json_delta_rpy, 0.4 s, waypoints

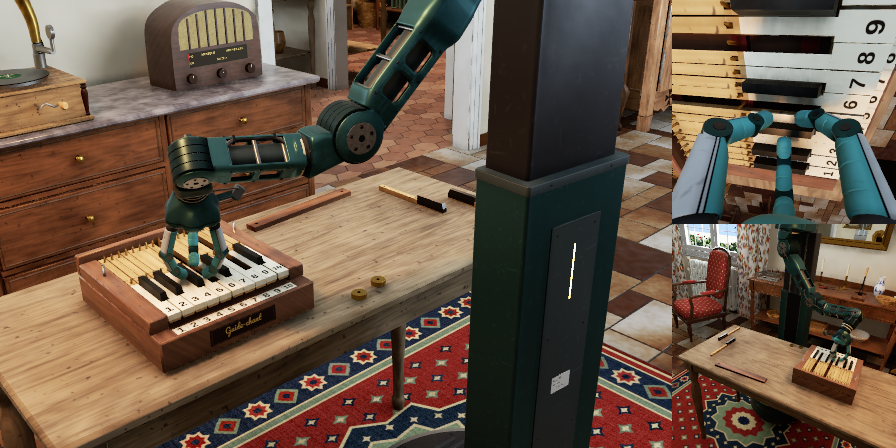R 256 460 104, 14 2 -99, -91 40 -12, 30, tips 0 -23 152, 20 12 153, -20 12 152. Base. Camera -841 900 680, 76 -51 -40, -57 -82 -3

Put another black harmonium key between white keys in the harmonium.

{"arm": {"position": {"x": 17.2, "y": -22.2, "z": 22.5}, "rotation": {"roll": -0.3, "pitch": 2.7, "yaw": -2.4}, "thumb": {"thumb_x": 0.0, "thumb_y": -0.1, "thumb_z": 0.0}, "index": {"index_x": 0.1, "index_y": -0.1, "index_z": 0.1}, "middle": {"middle_x": 0.5, "middle_y": -0.6, "middle_z": 0.0}}}
